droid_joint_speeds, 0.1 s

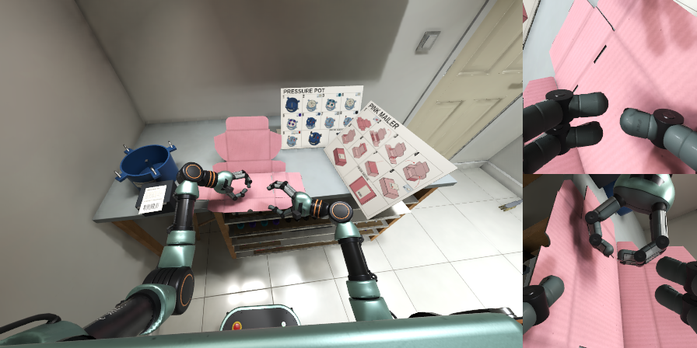R joints -5 6 108 75 -65 -46, 495 -60 883, 45 87 -21, 44 -1 90, 67, tips 0 -43 142, 12 41 143, -12 42 143. L joints 21 -4 87 48 -90 -43, 568 27 854, 19 -79 -59, -53 42 -74, 9, tips 0 16 130, 12 -9 131, -12 -12 131. Torso joints 661. Base. Head -3 48. Camera 132 -4 1421, 67 -3 -75, -5 -100 0

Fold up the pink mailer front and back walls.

[-0.23, -0.37, 0.14, -0.55, 0.12, 1.00, 0.47, 0.000, 0.000, 0.000, 0.000, 0.000, 0.000, 0.000, 0.000, 0.000, 0.60, -0.14, -0.75, -0.48, 0.07, -0.96, 0.99, 0.000, -0.012, 0.001, 0.000, 0.000, 0.000, 0.000, 0.016, -0.002, 0.000, 0.000, 0.000, 0.00, 0.00, 0.00]
